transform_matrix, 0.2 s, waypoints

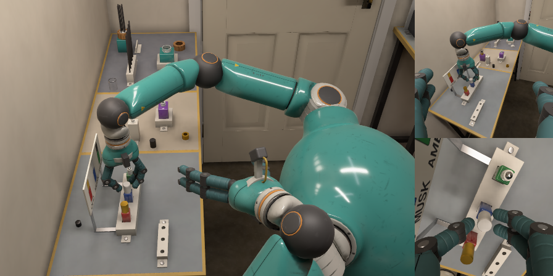R 558 39 90, 0 -1 -100, -72 -69 1, 24, tips 0 -21 145, 12 20 147, -12 20 146. L 271 204 373, 64 -69 -33, -76 -62 -17, 126, tips 0 75 145, 12 -74 147, -12 -74 147. Base. Camera 164 754 937, 18 -73 -66, -97 -24 0
right matrix: 0.692 -0.722 -0.001 0.558 -0.722 -0.691 -0.008 0.039 0.005 0.006 -1.000 0.090; gripper: 0.024; thumb: 0.000 -0.021 0.145; index: 0.012 0.020 0.147; middle: -0.012 0.020 0.146
left matrix: 0.086 -0.764 0.640 0.271 -0.362 -0.622 -0.694 0.204 0.928 -0.172 -0.330 0.373; gripper: 0.126; thumb: 0.000 0.075 0.145; index: 0.012 -0.074 0.147; middle: -0.012 -0.074 0.147
base: 0.000 0.000 0.000

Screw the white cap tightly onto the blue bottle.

right matrix: 1.000 0.007 -0.005 0.556 0.007 -1.000 -0.006 0.039 -0.005 0.006 -1.000 0.090; index: 0.012 0.019 0.147
left matrix: 0.087 -0.764 0.640 0.271 -0.362 -0.623 -0.694 0.204 0.928 -0.171 -0.331 0.374
